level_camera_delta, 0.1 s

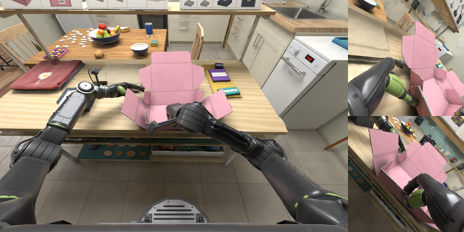R -6 440 327, -4 99 12, -29 -12 95, 0, tips 17 43 122, 21 56 125, 5 53 124, -12 49 121, -28 52 110. L -179 439 509, 92 34 -21, -15 -20 -97, 96, tips 14 12 123, 24 -105 124, 6 -107 125, -10 -40 66, -22 -39 60. Base. Head 0 50. Camera 1302, 0 77 64, 100 0 0

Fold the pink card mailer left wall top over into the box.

R499504506495495498500t499530483i498476488m499492496r501497498 L502499498490496497500t500500500i500499500m500501501r500500500l500500500 B500500500
